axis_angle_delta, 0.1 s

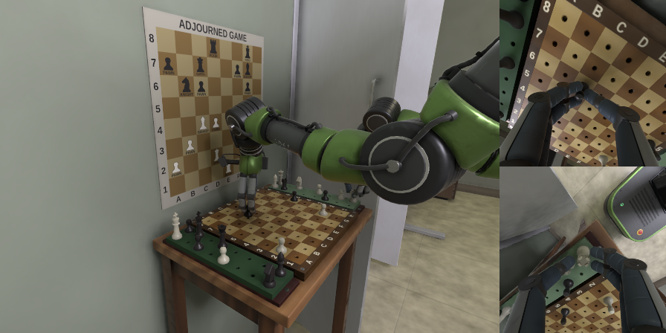R 444 -232 36, 0 0 -100, -79 61 0, 22, tips 0 -20 146, 12 19 147, -12 19 147. L 634 34 32, -4 14 -99, 38 -92 -14, 1, tips 0 10 144, 12 -9 146, -12 -7 145. Base. Camera 263 560 327, 55 -79 -28, -82 -57 0

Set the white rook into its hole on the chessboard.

right position: 0.0 0.0 -1.2; rotation: 0.19 -0.95 -0.22 0.1; gripper: 1.5; thumb: 0.0 0.4 0.0; index: 0.0 -0.3 0.0; middle: 0.0 -0.4 0.0
left position: 0.1 0.0 -1.1; rotation: 0.66 -0.75 0.00 0.2; gripper: 0.0; thumb: 0.0 0.0 0.0; index: 0.0 0.1 0.0; middle: 0.0 0.0 0.0
base: 0.0 0.0 0.0
